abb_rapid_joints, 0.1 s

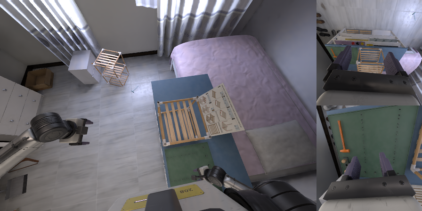R joints -49 45 -29 116 29 -46 -62, -12 -248 219, -13 33 -93, 99 11 -10, 50. L joints 38 74 -49 136 75 -90 139, 337 322 543, 0 -5 -100, 99 -14 1, 84. Torso joints 722. Base. Camera 215 -10 1065, 36 -6 -93, -17 -98 0
T_ROB_R: MoveAbsJ [-49.0,45.2,-28.6,115.9,29.1,-46.2,-62.1], vmax, fine, tool0;
T_ROB_R: g_MoveTo 50.4;
T_ROB_L: MoveAbsJ [38.0,73.7,-49.2,136.2,75.2,-89.9,139.0], vmax, fine, tool0;
T_ROB_L: g_MoveTo 84.3;
Set_torso [721.8];
Set_base [0.0,0.0,0.0];

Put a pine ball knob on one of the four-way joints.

T_ROB_R: MoveAbsJ [-54.1,40.5,-26.2,107.8,18.1,-39.8,-59.5], vmax, fine, tool0;
T_ROB_L: MoveAbsJ [38.0,73.8,-49.2,136.2,75.2,-89.9,139.0], vmax, fine, tool0;
